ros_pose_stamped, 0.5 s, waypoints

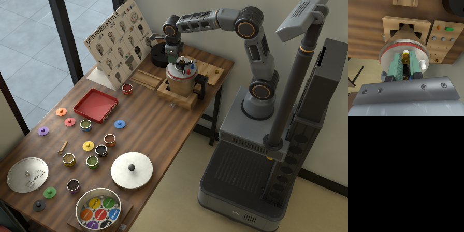R 496 19 211, 0 0 -100, 21 -98 0, 18. Base. Camera -59 1211 1420, 26 -57 -78, -91 -42 0
pose: {position: {x: 0.4958, y: 0.0192, z: 0.2107}, orientation: {x: -0.994, y: -0.107, z: 0.000, w: 0.000}}
gripper: {position: 0.0177}
base: {forward: 0.0000, left: 0.0000, turn_left: 0.000}

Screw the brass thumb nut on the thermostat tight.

pose: {position: {x: 0.4957, y: 0.0193, z: 0.2108}, orientation: {x: -0.904, y: 0.428, z: 0.000, w: 0.000}}
gripper: {position: 0.0000}
base: {forward: 0.0002, left: 0.0000, turn_left: 0.000}
